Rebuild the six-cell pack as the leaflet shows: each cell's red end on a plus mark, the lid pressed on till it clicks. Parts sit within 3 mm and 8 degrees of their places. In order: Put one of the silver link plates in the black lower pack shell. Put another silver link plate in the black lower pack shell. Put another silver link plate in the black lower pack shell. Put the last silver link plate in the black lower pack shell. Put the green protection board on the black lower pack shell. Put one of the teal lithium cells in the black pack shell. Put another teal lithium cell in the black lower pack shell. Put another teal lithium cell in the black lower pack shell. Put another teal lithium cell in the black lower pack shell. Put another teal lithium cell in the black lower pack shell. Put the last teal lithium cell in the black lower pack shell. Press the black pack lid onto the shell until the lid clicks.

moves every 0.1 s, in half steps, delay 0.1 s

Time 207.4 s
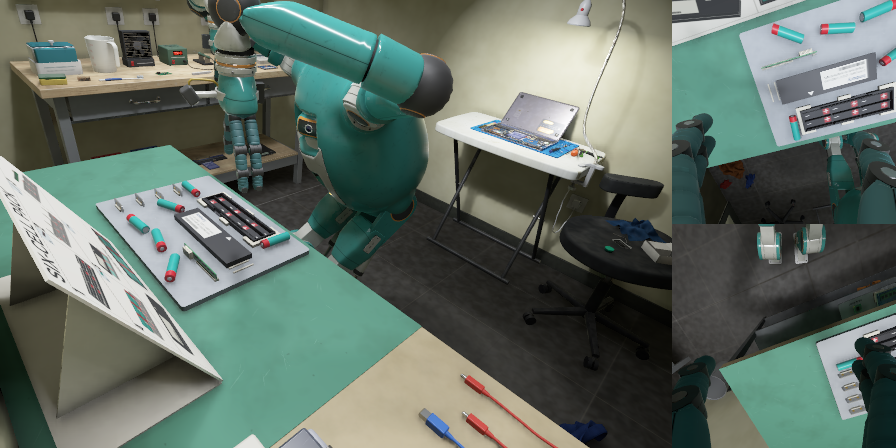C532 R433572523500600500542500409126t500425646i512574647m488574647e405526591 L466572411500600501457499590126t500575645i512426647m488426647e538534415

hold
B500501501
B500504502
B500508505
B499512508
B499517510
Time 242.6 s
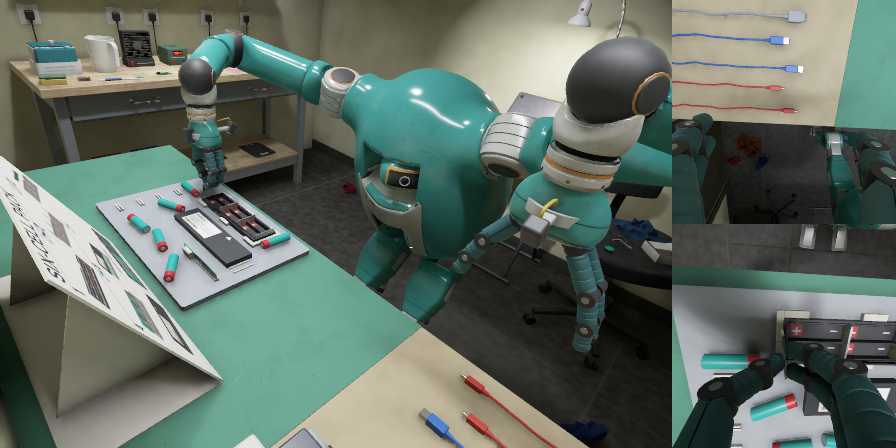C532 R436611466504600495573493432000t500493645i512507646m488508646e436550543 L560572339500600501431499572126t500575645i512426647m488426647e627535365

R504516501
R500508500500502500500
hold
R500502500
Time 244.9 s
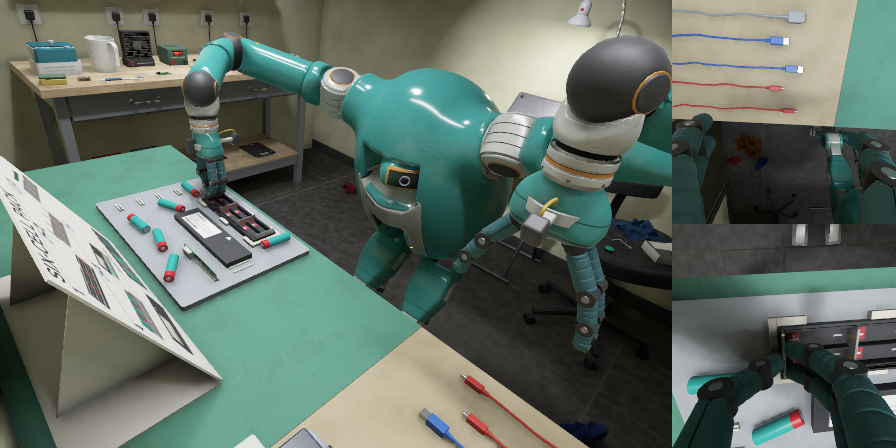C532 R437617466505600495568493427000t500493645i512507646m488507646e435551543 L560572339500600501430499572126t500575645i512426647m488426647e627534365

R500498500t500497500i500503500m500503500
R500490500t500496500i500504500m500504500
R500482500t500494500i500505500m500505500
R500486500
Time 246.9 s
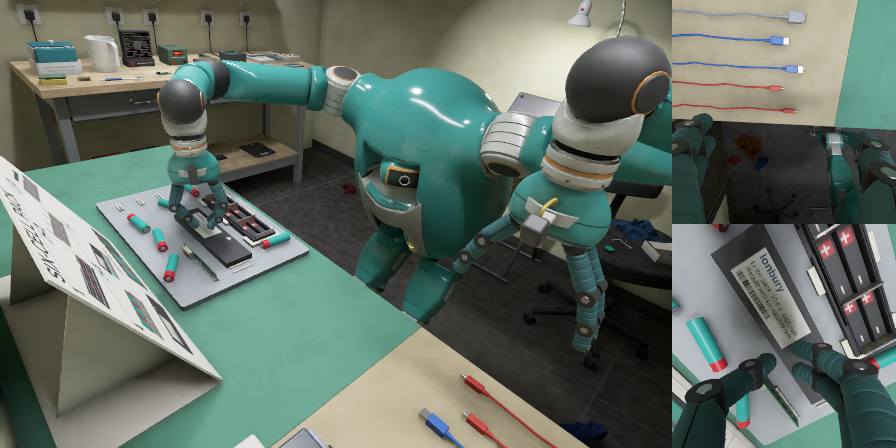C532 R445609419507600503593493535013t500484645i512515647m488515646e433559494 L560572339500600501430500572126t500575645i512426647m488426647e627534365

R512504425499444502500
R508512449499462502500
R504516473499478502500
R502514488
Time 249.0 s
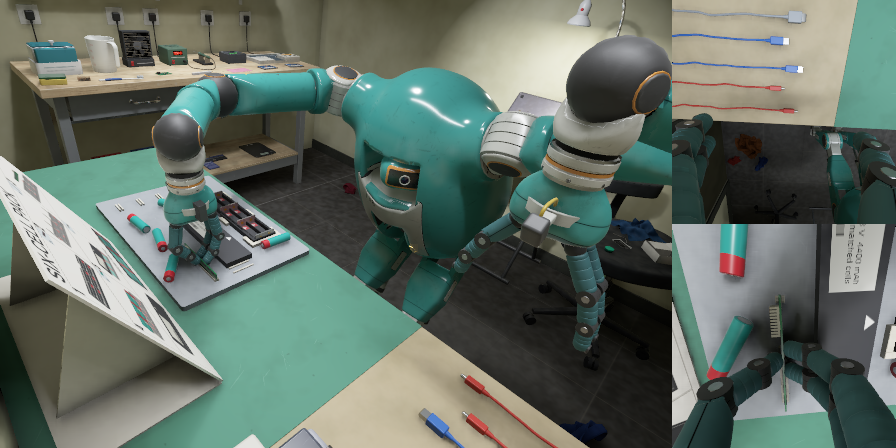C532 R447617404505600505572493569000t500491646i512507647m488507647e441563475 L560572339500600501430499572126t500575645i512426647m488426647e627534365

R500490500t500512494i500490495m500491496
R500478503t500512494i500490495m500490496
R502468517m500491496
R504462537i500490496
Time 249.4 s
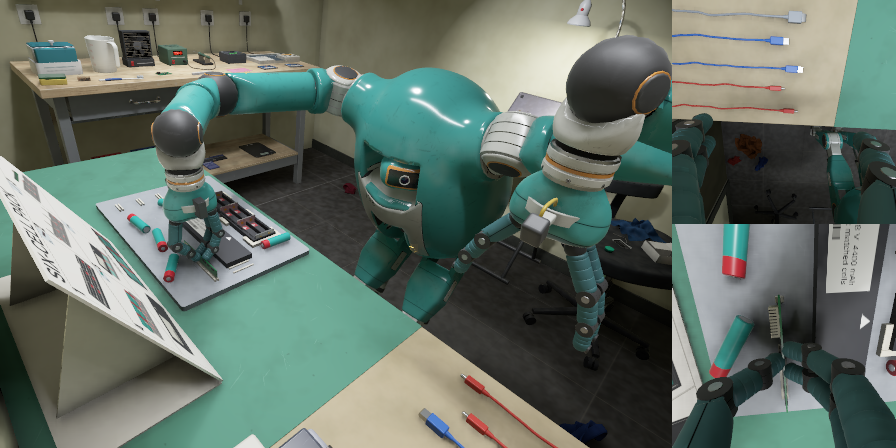C532 R447615404505600505572493569000t500492645i512506646m488506646e441562475 L560572339500600501430499572126t500575645i512426647m488426647e627534365

R505470566
R508486592
R508498613500500497500e462492606
R510500620
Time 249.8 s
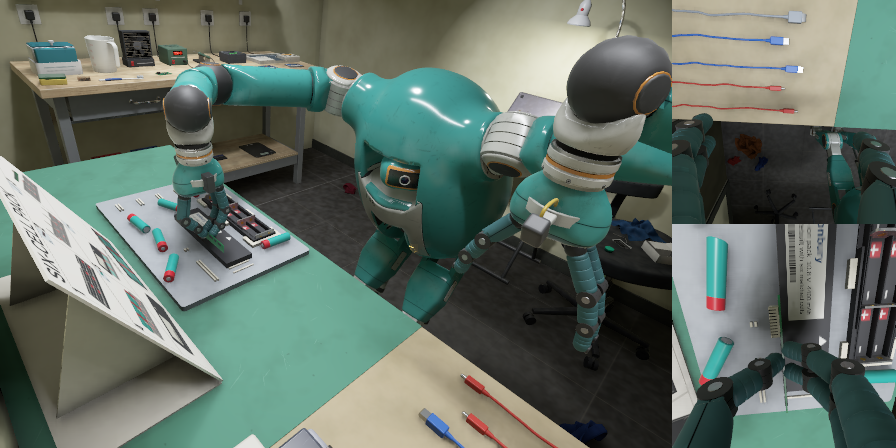C532 R449609417504600504572494569000t500492645i512506647m488506646e435560488 L560572339500600501430499572126t500575645i512426647m488426647e627534365

R511502607501500498500
R510502583
R505510553
R502518530
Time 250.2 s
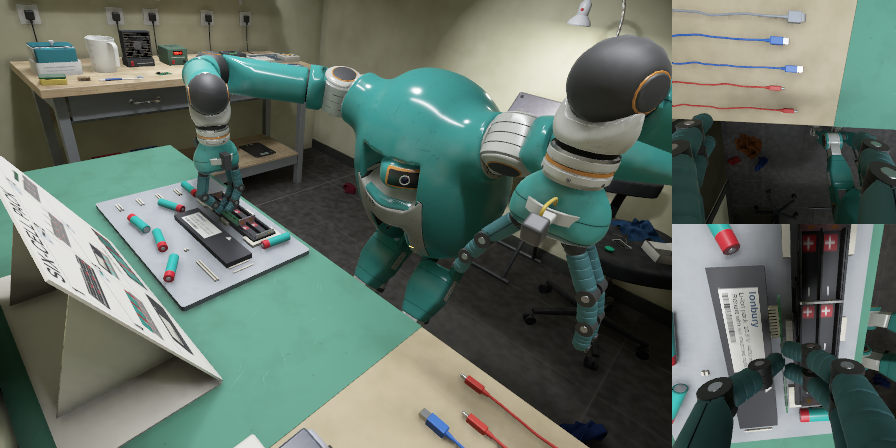C532 R451610439505600504572494569000t500492645i512506647m488506646e430558509 L560572339500600501430499572126t500575645i512426647m488426647e627534365

R500514513
R502510504
hold
hold
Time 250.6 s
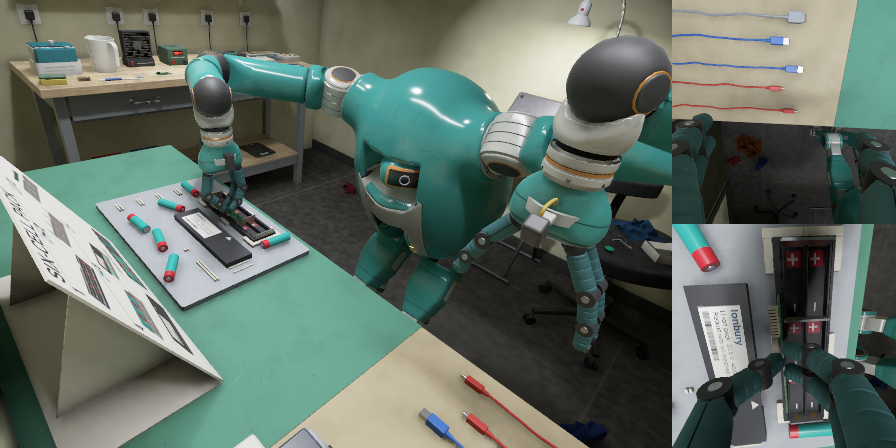C532 R451612444505600505572493569000t500492645i512506647m488506646e430559513 L560572339500600501430499572126t500575645i512426647m488426647e627534365

hold
R500502500502502501500
R500504500
R501506498502502501500
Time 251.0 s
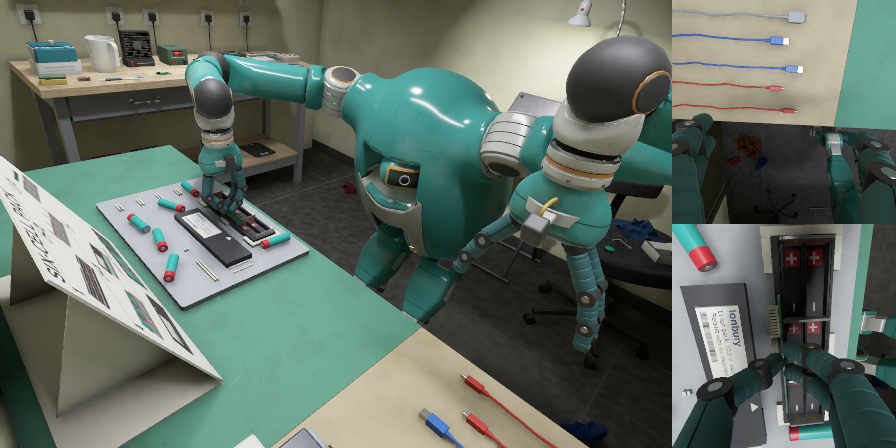C532 R451613444505600505573493568000t500492645i512506647m488506646e430559512 L560572339500600501430499572126t500575645i512426647m488426647e627534365

R501508498502502501500
R500508500
hold
R499504502
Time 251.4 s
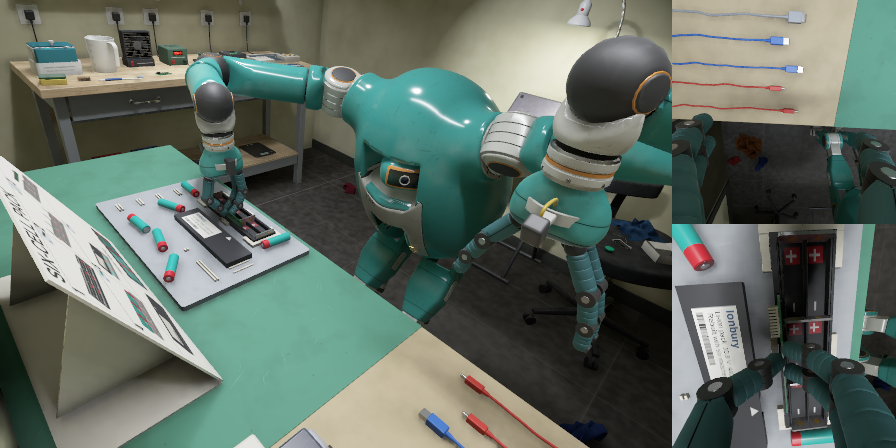C532 R451614443504600506573493568000t500492645i512506647m488506646e430560512 L560572339500600501430499572126t500575645i512426647m488426647e627534365

R500506500
R500506500
R500506500
R500506500
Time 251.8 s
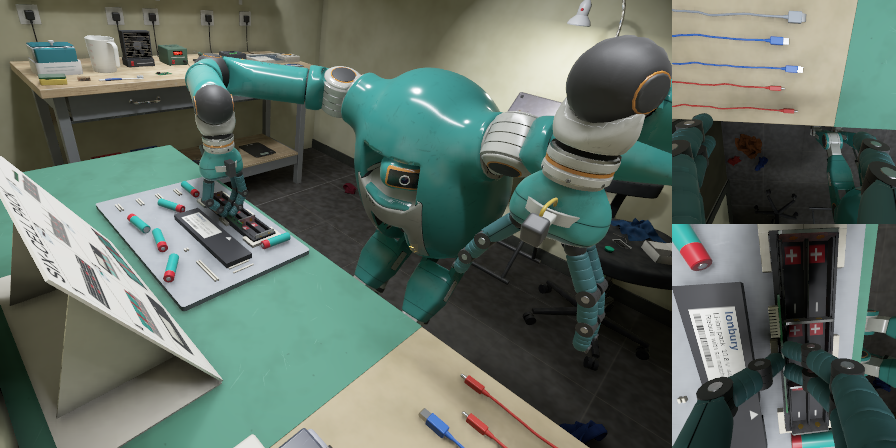C532 R451615443504600506573493568000t500492645i512506647m488506646e430560512 L560572339500600501430499572126t500575645i512426647m488426647e627534365

R500506500
R500504500
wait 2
R500500500t500506498i500495498m500495498
Rt500501500i500499500m500499500
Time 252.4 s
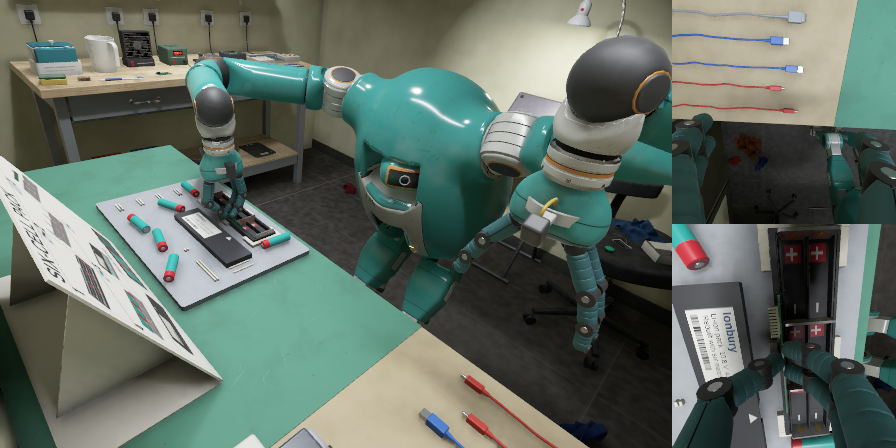C532 R451616443504600506573493568000t500492645i512506647m488506646e430561512 L560572339500600501430499572126t500575645i512426647m488426647e627534365

R500498500t500498500i500502500m500502500
Rt500497500i500503500m500503500
R500490500t500496499i500504499m500504499
R500482500t500494500i500507500m500507500
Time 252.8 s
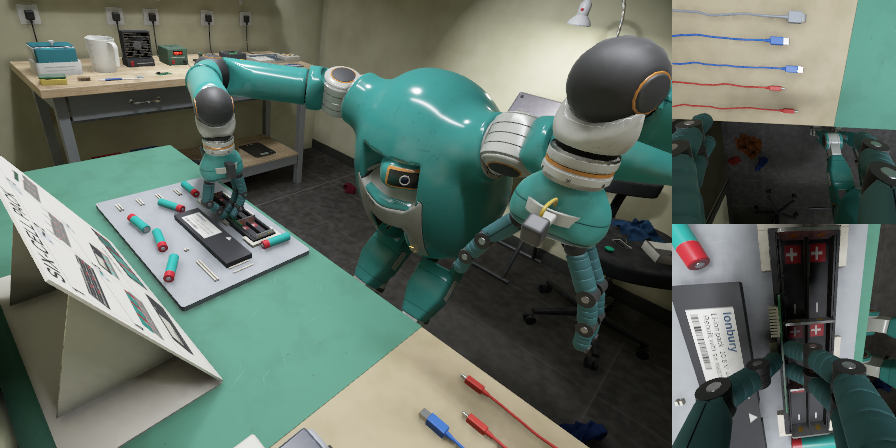C532 R451616443504600506573493568001t500490645i512508647m488508647e430561512 L560572339500600501430499572126t500575645i512426647m488426647e627534365

Rt500496500
R500496500t500497500
Rt500499500
hold
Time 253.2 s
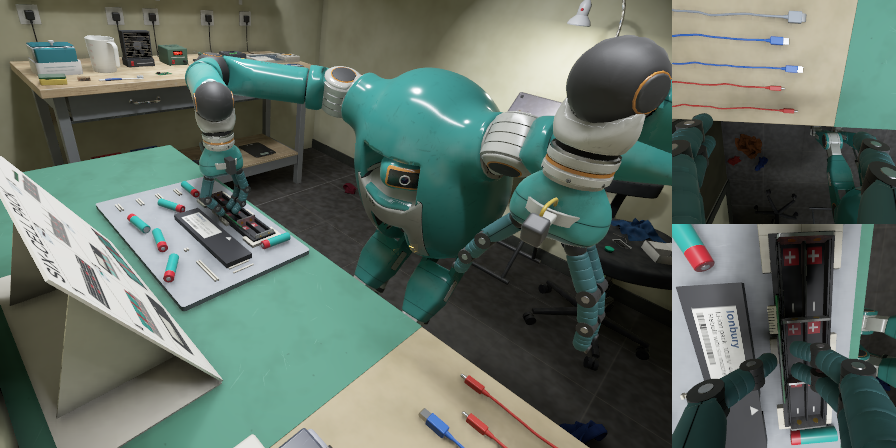C532 R451614444504600506573493568012t500485645i512514647m488514646e430560512 L560572339500600501430499572126t500575645i512426647m488426647e627534365

R500498500
R500490500
R497480497t500495500i500504499m500504500
R486478489500502500500t500493500i500506499m500506500
R473482476500506500500i500506500
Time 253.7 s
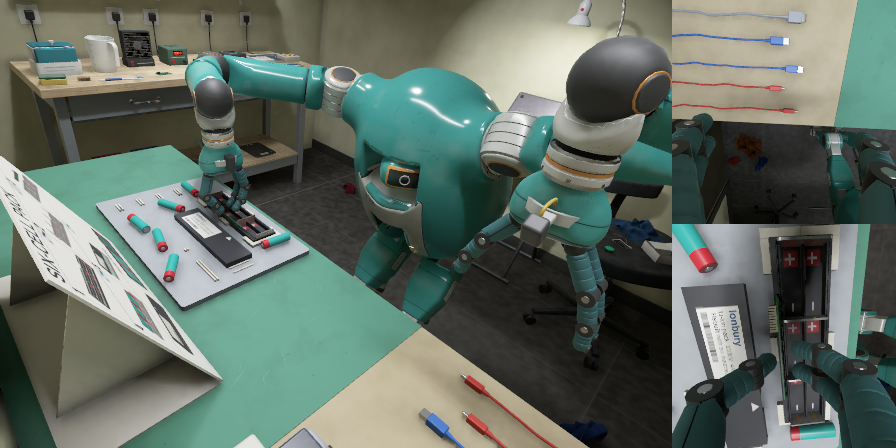C532 R451612443504600506573493568014t500484645i512515647m488515647e430559512 L560572339500600501430499572126t500575645i512426647m488426647e627534365

R455490458499510502500e503494471
R437498441497514500500e505498460
R423500427497518500500e508504442
R418500423499518502500e513504430
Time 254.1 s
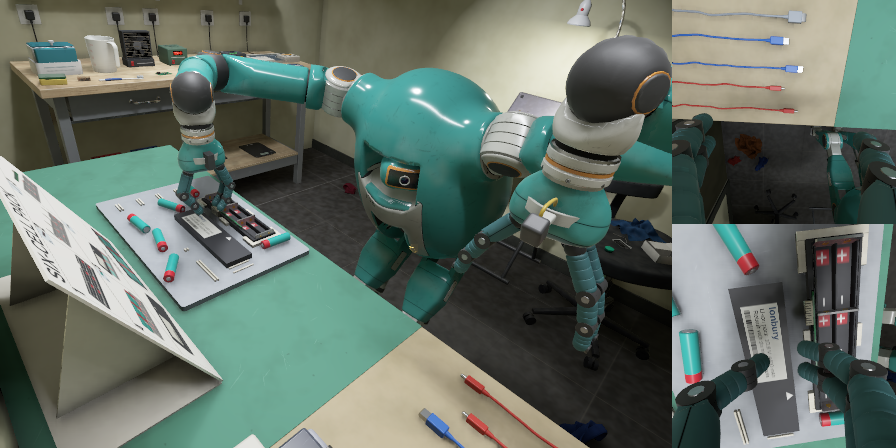C532 R442609435505600505578493562026t500478645i512521647m488521647e431558506 L560572339500600501430499572126t500575645i512426647m488426647e627534365

R428502433497516503500
R442504447497514503500
R461508465
R478516479499504502500
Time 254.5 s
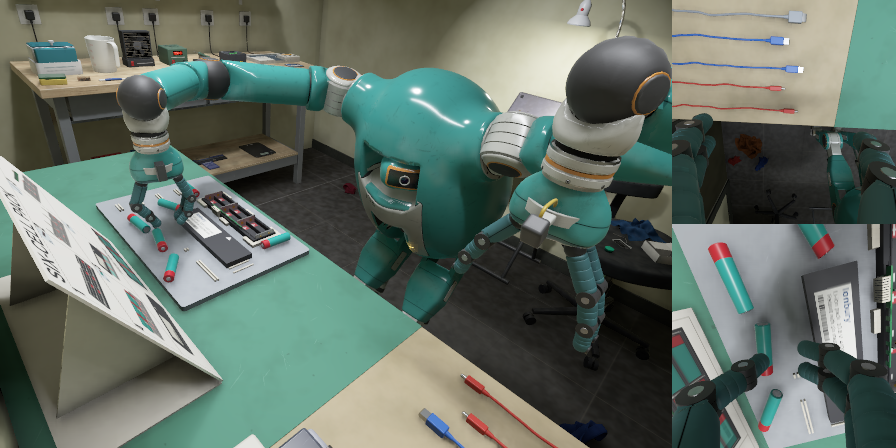C532 R426609421505600503585494552026t500478645i512521647m488521647e434559492 L560572339500600501430500572126t500575645i512426647m488426647e627534365

R489516491
R497510497
hold
hold
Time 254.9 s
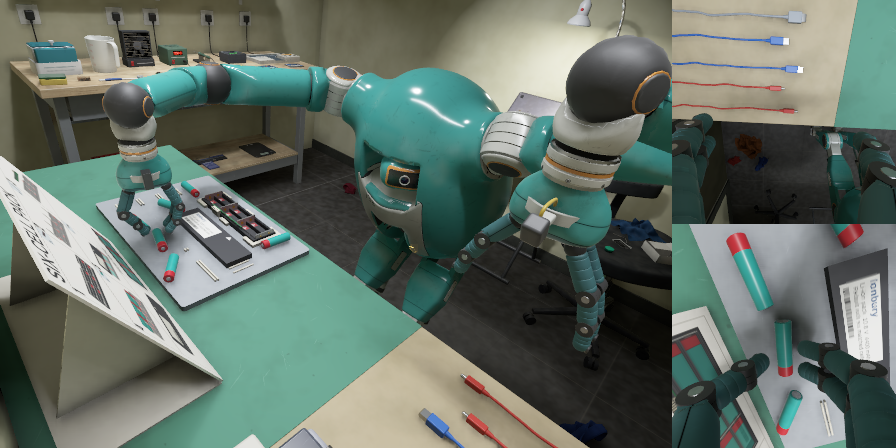C532 R423612418505600503586495551026t500478645i512521647m488521647e435560489 L560572339500600501431499572126t500575645i512426647m488426647e627534365

hold
R503510500
R504518501499500502500
R504524501
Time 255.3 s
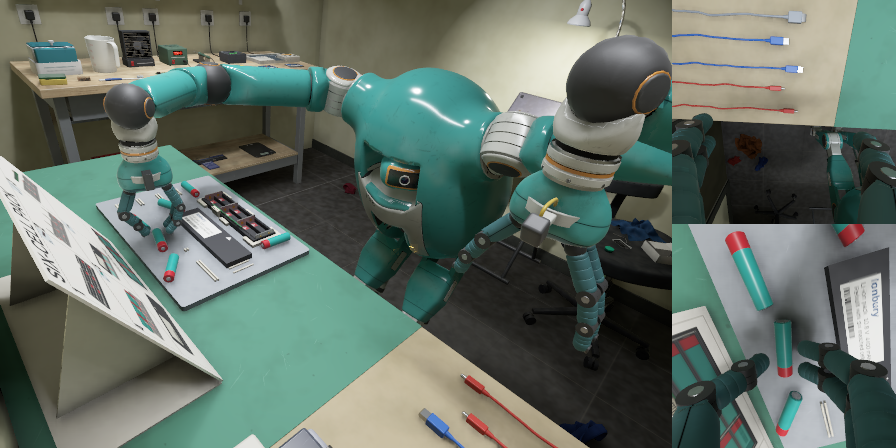C532 R424613418504600502586495551026t500478645i512521647m488521647e435561489 L560572339500600501430499572126t500575645i512426647m488426647e627534365

R500522500t500503500i500496500m500496500
R500518500t500504500i500495500m500495500
R500512500t500504500i500495500m500495500
Rt500504500i500495500m500495500
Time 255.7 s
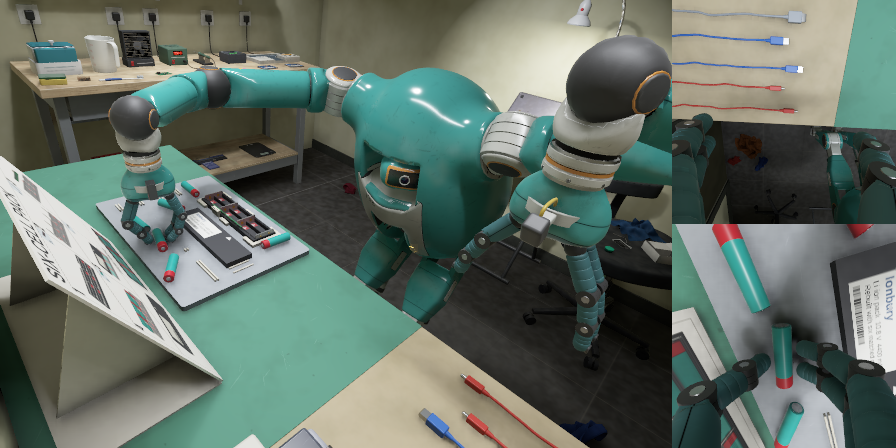C532 R424617418504600502586496551021t500480645i512518647m488518647e434563490 L560572339500600501430499572126t500575645i512426647m488426647e627534365

Rt500504500i500495500m500495500
Rt500504500i500495500m500495500
Rt500501499i500498499m500498499
Rt500505498i500496498m500497498
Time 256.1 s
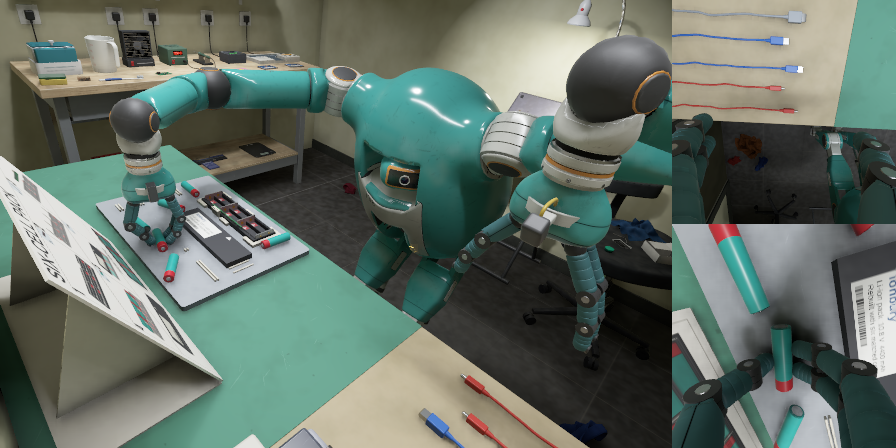C532 R424618418504600502586496551015t500482646i512514647m488514647e434563490 L560572339500600501430499572126t500575645i512426647m488426647e627534365

Rt500508497i500494497m500494497
R500498500t500509497
R500490500i500494498m500494498
R502478501500502500500
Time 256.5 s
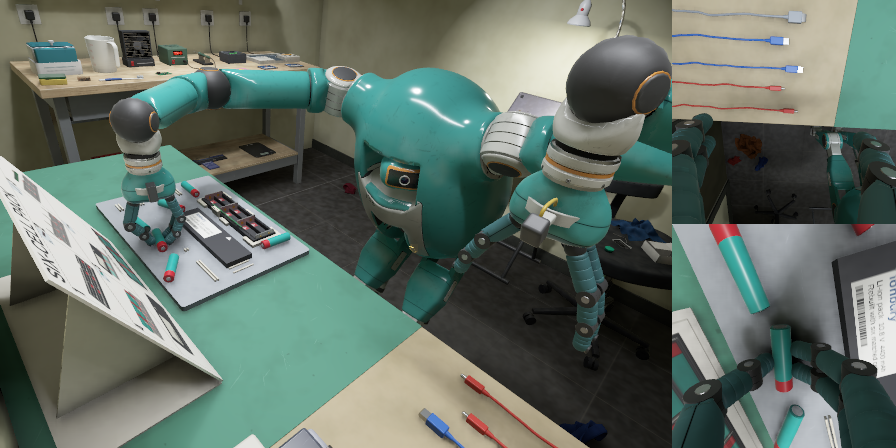C532 R424618418504600502586496551014t500483645i512514646m488514646e434563490 L560572339500600501430499572126t500575645i512426647m488426647e627534365

R505466504501514498500
R510460510503530497500
R517468517501552496500e494480523
R524482525502570494500e491486536
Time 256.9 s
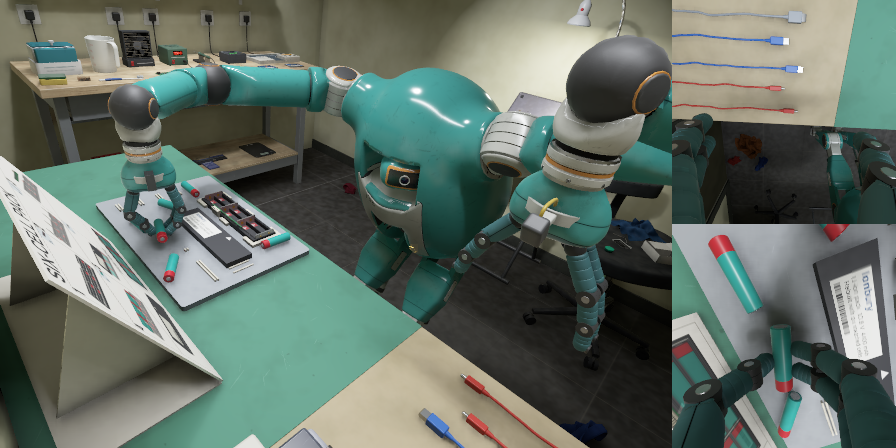C532 R425612419505600502591495541013t500483645i512514647m488514646e434561491 L560572339500600501430499572126t500575645i512426647m488426647e627534365

R529494531502586491500e489494542
R533498532499594492500
R535500534498598490500
R535500536498600490500
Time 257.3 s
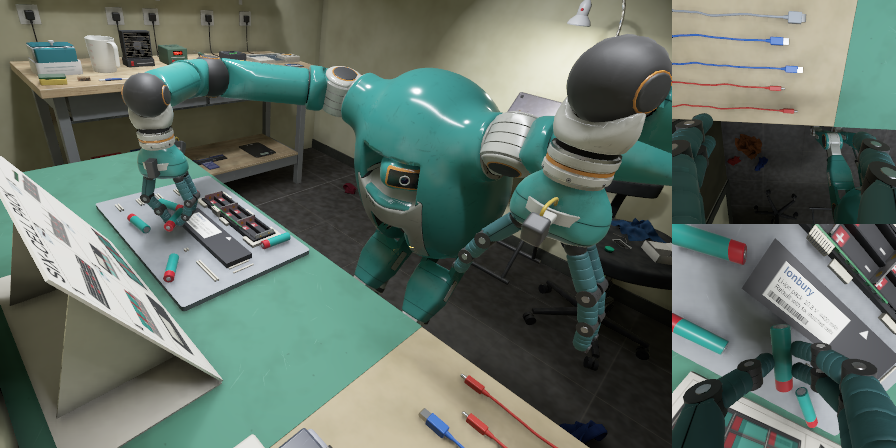C532 R431609425510599497598490482013t500483645i512514647m488514646e432559500 L560572339500600501430499572126t500575645i512426647m488426647e627534365

R536498535496600492500
R536500535495598493500e497486567
R536500535492598494500e500484567
R536500535492598494500e503482557
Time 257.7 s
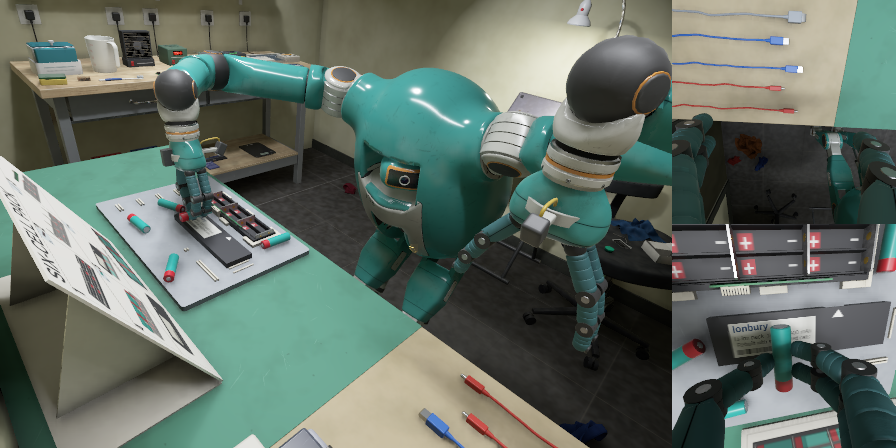C532 R439609432509599486560484422013t500483645i512514647m488514646e430558514 L560572339500600501430499572126t500575645i512426647m488426647e627534365

R537500533493598496500
R536498532491596498500
R536500532491594498500
R536500532493594499500
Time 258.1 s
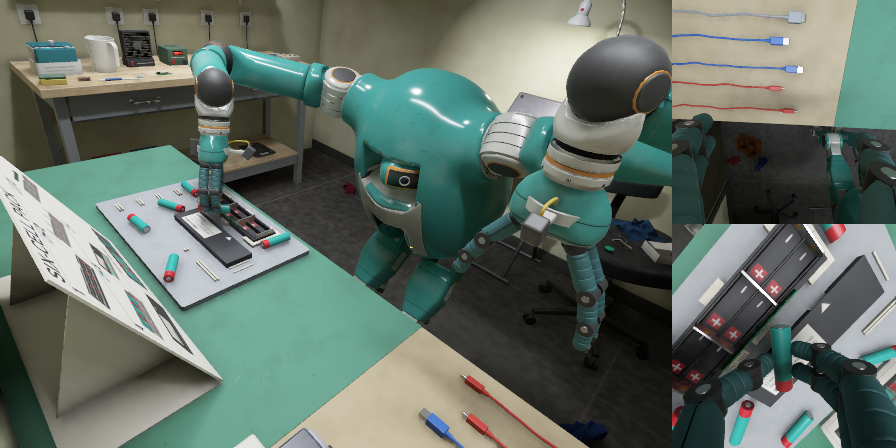C532 R448609440495597476485476404013t500483645i512514647m488514646e431554526 L560572339500600501430499572126t500575645i512426647m488426647e627534365

R532500527494582501500
R525500520496568502500
R517504514497548500500e498494483
R509510508499528502500
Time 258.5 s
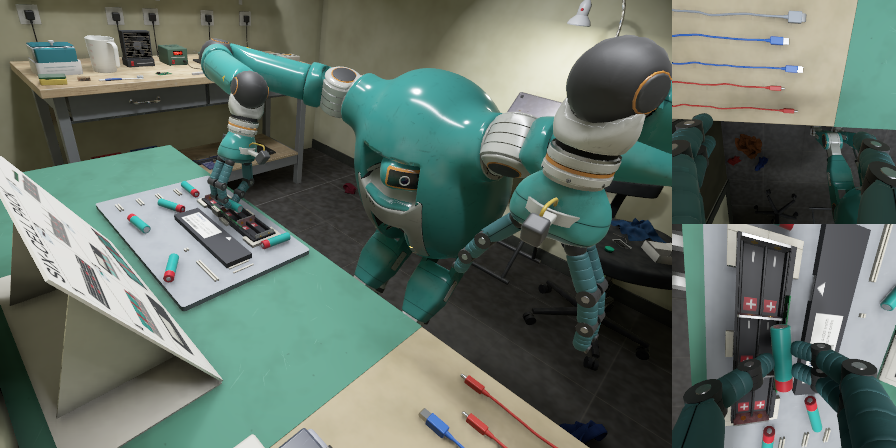C532 R453609445482596478440472425013t500483645i512514647m488514646e431553525 L560572339500600501430499572126t500575645i512426647m488426647e627534365

R505512504500514500500
R502510501
R500506500
hold
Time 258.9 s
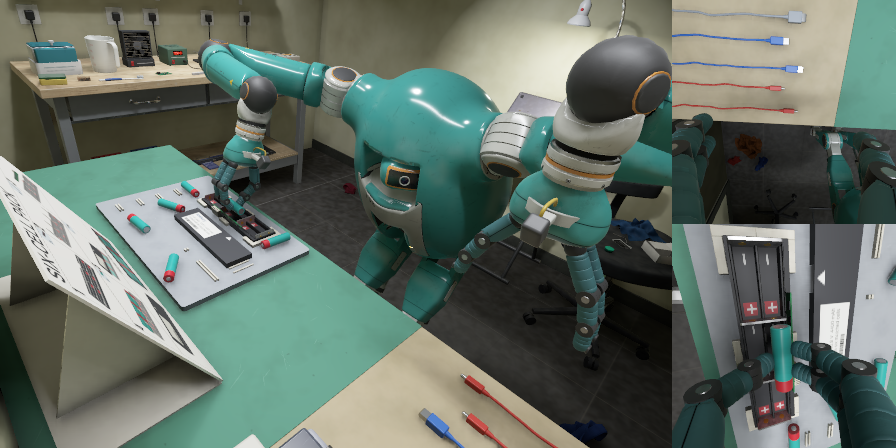C532 R454612446479596480430471434013t500483645i512514647m488514646e431553523 L560572339500600501430499572126t500575645i512426647m488426647e627534365

hold
hold
R502502501499500502500
R500508503
R500510503
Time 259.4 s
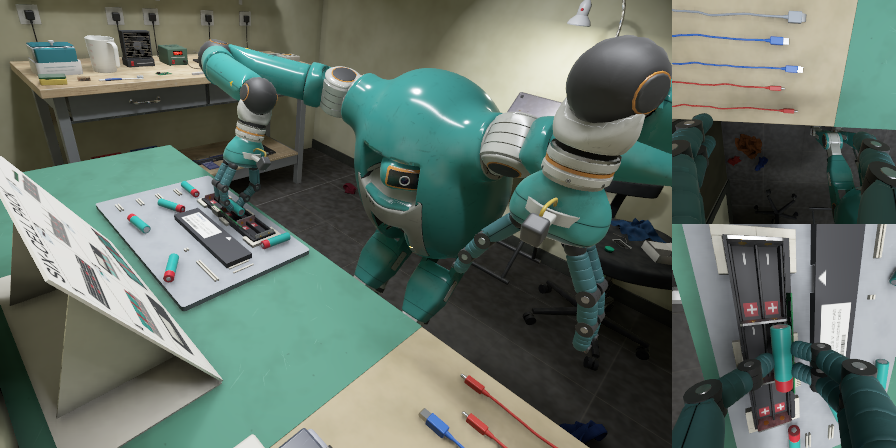C532 R455612446479596480430471434013t500483645i512514647m488514646e430554523 L560572339500600501431499572126t500575645i512426647m488426647e627534365

R500508500
R501506498
R500506500
R500508500
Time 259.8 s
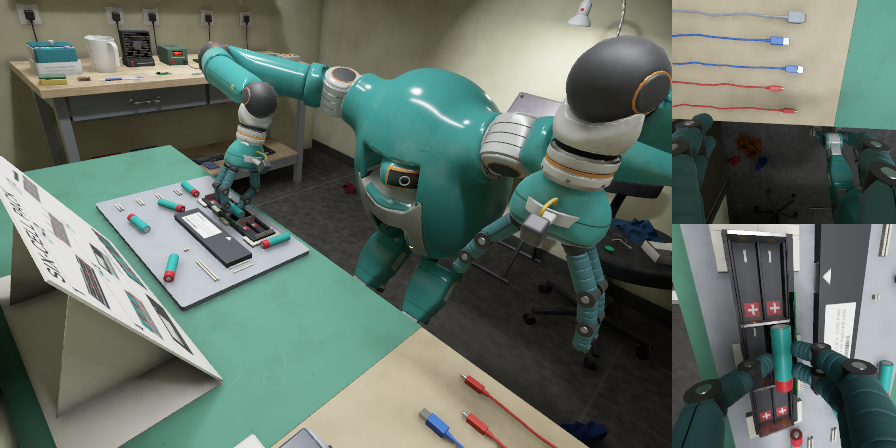C532 R455614446478596480431470434013t500483645i512514647m488514646e430555523 L560572339500600501430499572126t500575645i512426647m488426647e627534365

R500510500
R500508500
R500508500
R502506501
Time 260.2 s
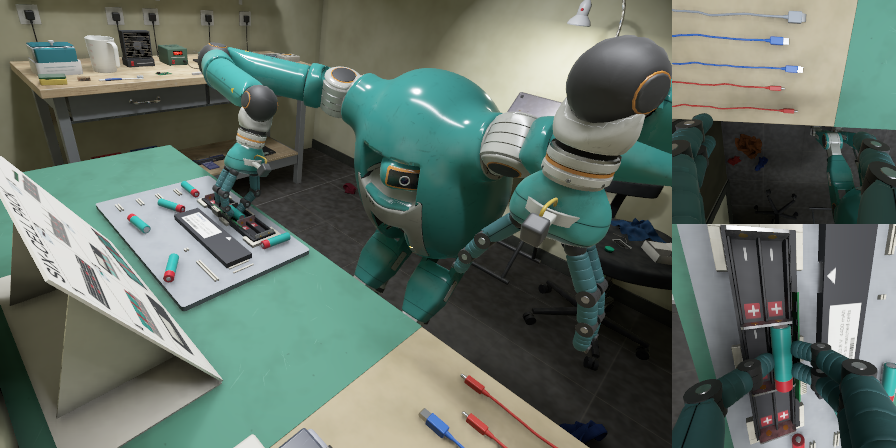C532 R455616446478596480431471434013t500483645i512514647m488514646e430556523 L560572339500600501430499572126t500575645i512426647m488426647e627534365

R500500500
R498498499
hold
hold
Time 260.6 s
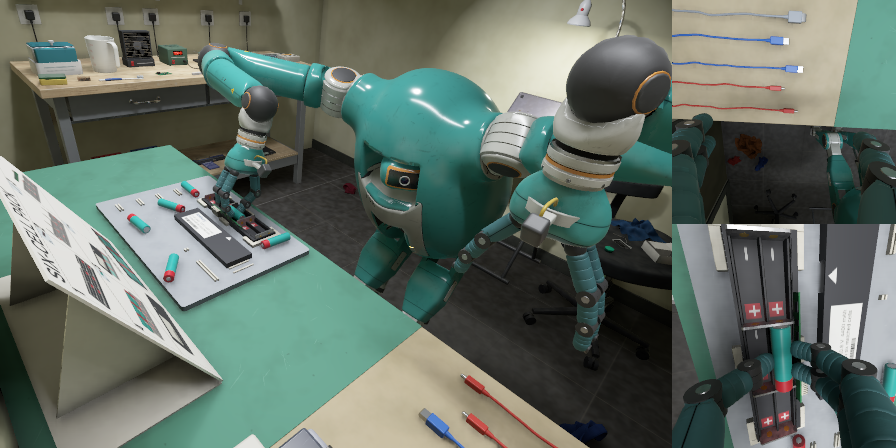C532 R455616447478596480431470434013t500483645i512513646m488514646e430556523 L560572339500600501430499572126t500575645i512426647m488426647e627534365

Rt500509496
hold
Rt500507498i500496499m500496499
R500498500t500502500i500499500m500499500
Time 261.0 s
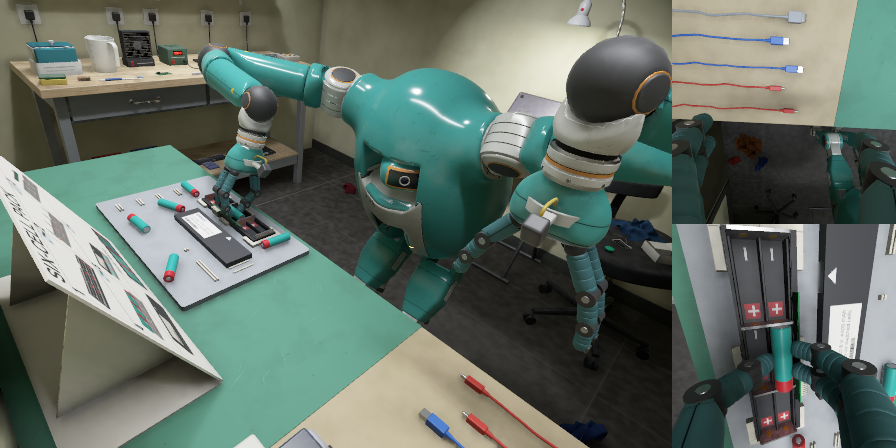C532 R455616446478596480431470434013t500483645i512514646m488514646e430556523 L560572339500600501430499572126t500575645i512426647m488426647e627534365

Rt500499500i500501500m500501500
Rt500498500i500502500m500502500
R500498500t500497500i500503500m500503500
R500490500
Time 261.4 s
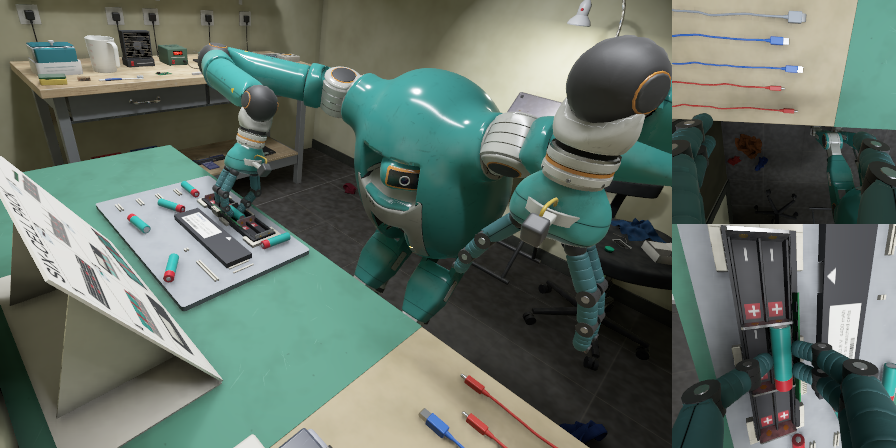C532 R455616446478596480431470434017t500481645i512515647m488515647e430556523 L560572339500600501430499572126t500575645i512426647m488426647e627534365

R500484500t500499500i500503500m500503500
R500488500
Ri500502500
Rm500501500
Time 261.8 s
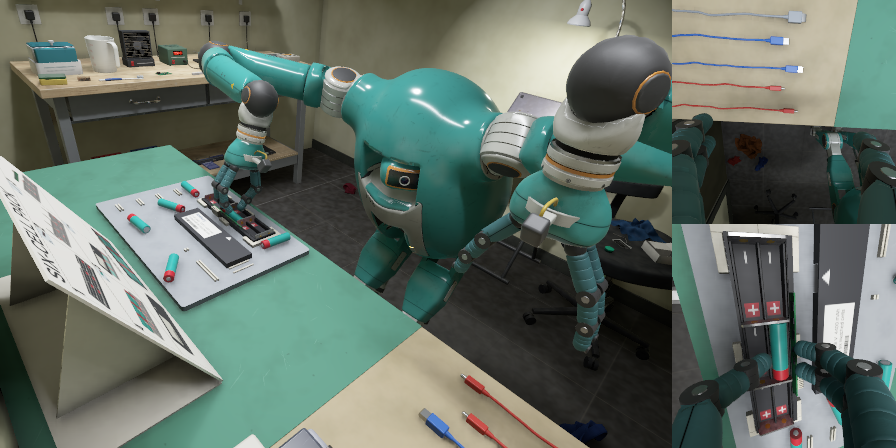C532 R455613446478596480431471434021t500480646i512518647m488518647e430555523 L560572339500600501430499572126t500575645i512426647m488426647e627534365

hold
R497498500t500498500i500502500m500503500
R485490496501500498500i500502500
R466480488504498495500m500502500
R440482479508496494500
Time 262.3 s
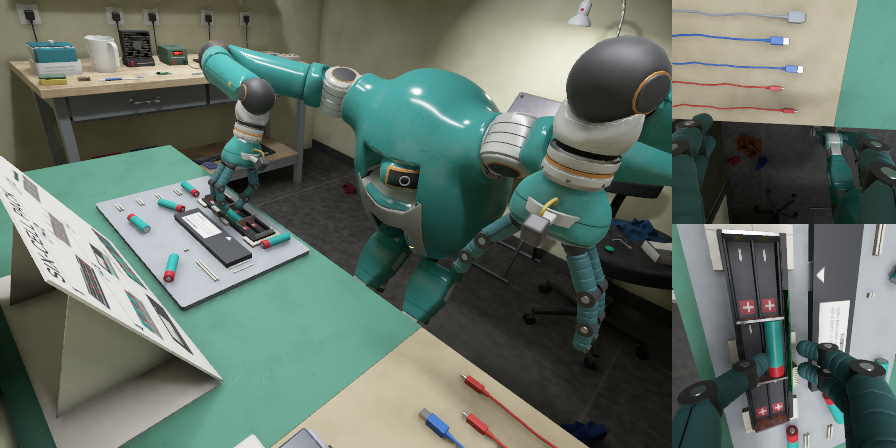C532 R452612446479596481430472434025t500478646i512520647m488521647e430554523 L560572339500600501430499572126t500575645i512426647m488426647e627534365

R419488472509496492500
R403494467510494490500
R393498464512494489500
R388500463512494489500
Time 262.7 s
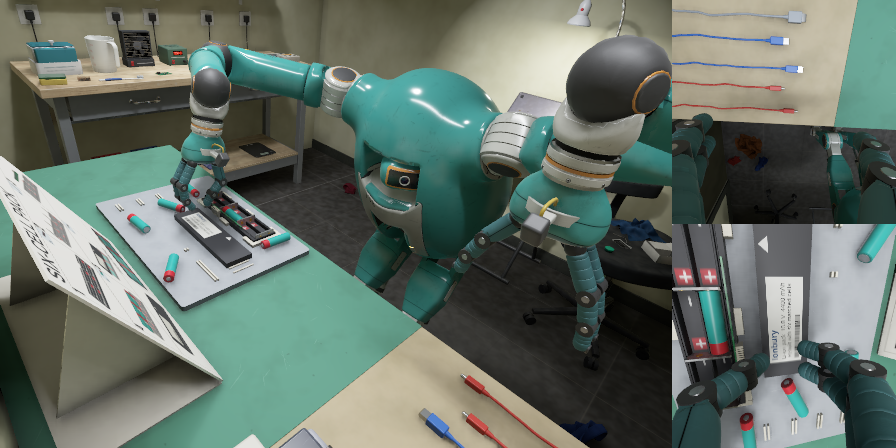C532 R434609440487598487431482430026t500478646i512521647m488521647e430554522 L560572339500600501430499572126t500575645i512426647m488426647e627534365

R391502462510494490500e500504443
R407502468511494493500
R427502476509496495500
R453510485505496497500
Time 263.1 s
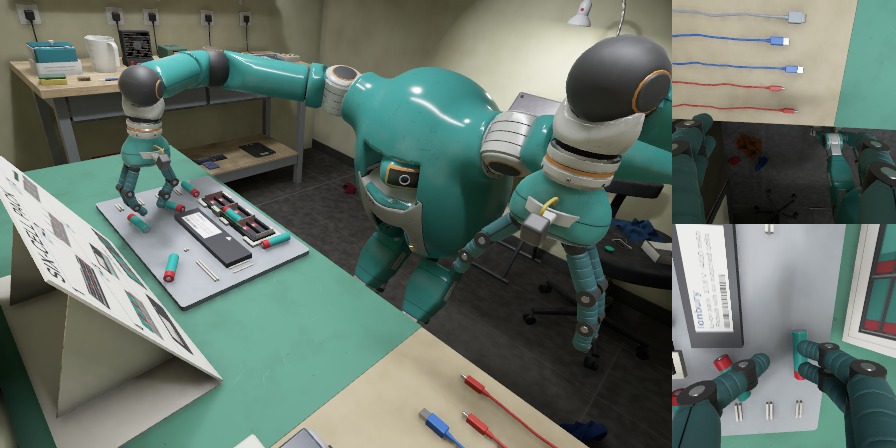C532 R413609433495600495433493426026t500478646i512521647m488521647e430556510 L560572339500600501430500572126t500575645i512426647m488426647e627534366

R472514490
R487514497
R496508499
R501504498
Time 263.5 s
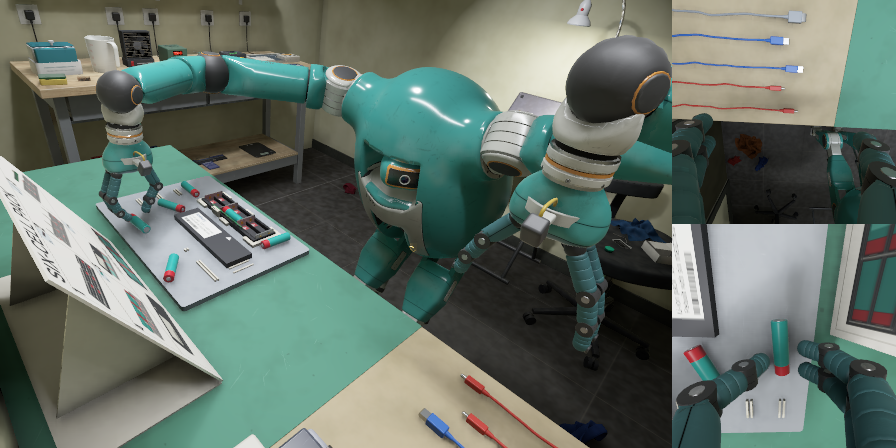C532 R408612431497600496434495425026t500478646i512521647m488521647e431558505 L560572339500600501431499572126t500575645i512426647m488426647e627534365

hold
hold
hold
R502508501501500498500
R500518503
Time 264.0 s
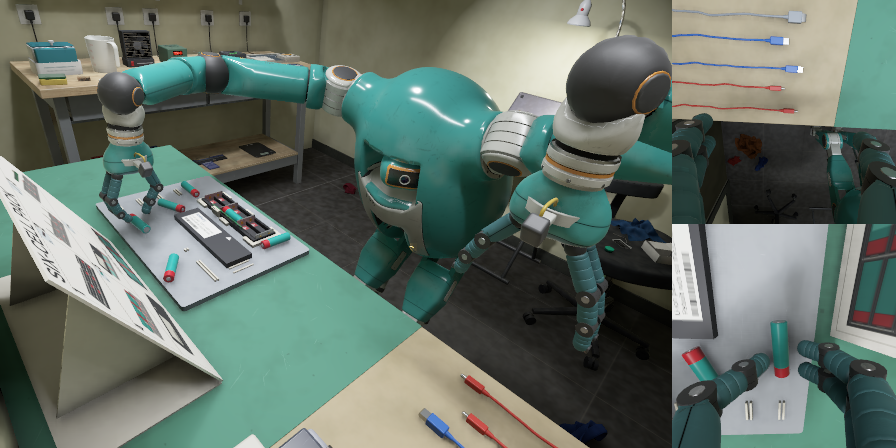C532 R408612431496600496434495425026t500478646i512521647m488521647e431558505 L560572339500600501430499572126t500575645i512426647m488426647e627534365

R500522503
R500522500t500504500i500495500m500496500
R500518500t500505500i500494500m500495500
R500512500t500505500m500495500
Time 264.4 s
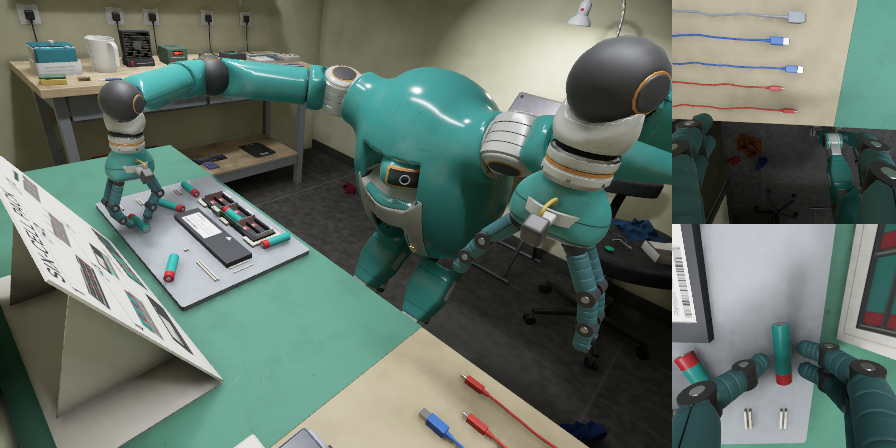C532 R408616431497600497434496425025t500478646i512520647m488520647e431560505 L560572339500600501430499572126t500575645i512426647m488426647e627534365

Rt500505500i500494500m500495500
Rt500503500i500494500m500495500
Rt500500499i500499500m500495500
Rt500503499i500497499m500498499
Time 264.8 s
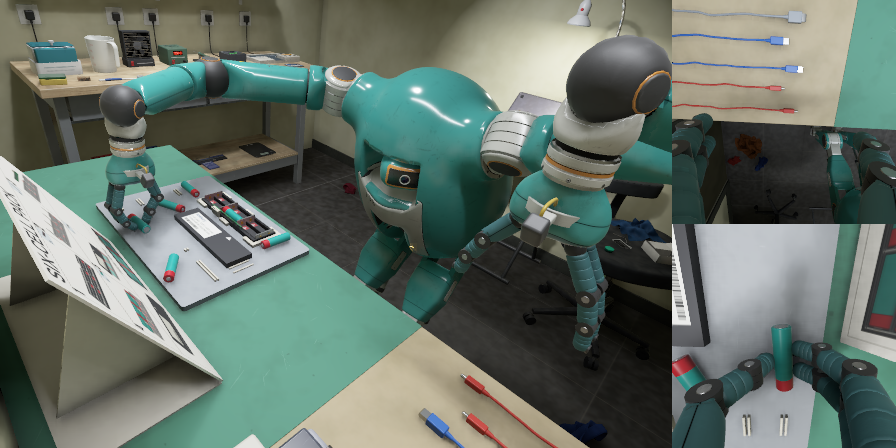C532 R408618431497600497434496425015t500483646i512515648m488515647e431561505 L560572339500600501430499572126t500575645i512426647m488426647e627534365

Rt500507497i500495497m500497498
Rt500511497i500493497m500495498
Rt500510496i500493497
R500490500m500494498
